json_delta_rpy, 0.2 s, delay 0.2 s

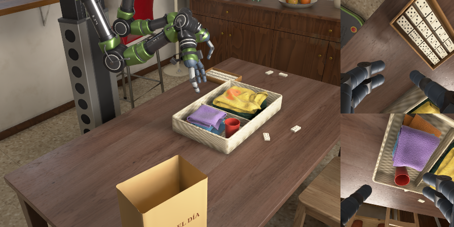R 575 -206 246, 29 6 -96, -21 98 0, 75, tips 0 -47 145, 12 46 147, -12 45 147. L 399 275 152, 14 -2 -99, 90 43 12, 36, tips 0 27 145, 12 -26 146, -12 -26 147. Base. Camera 1056 -1376 864, -40 76 -51, 90 44 -4

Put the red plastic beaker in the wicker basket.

{"right": {"position": {"x": -19.7, "y": -7.2, "z": 5.5}, "rotation": {"roll": -0.4, "pitch": -0.2, "yaw": 1.5}}}
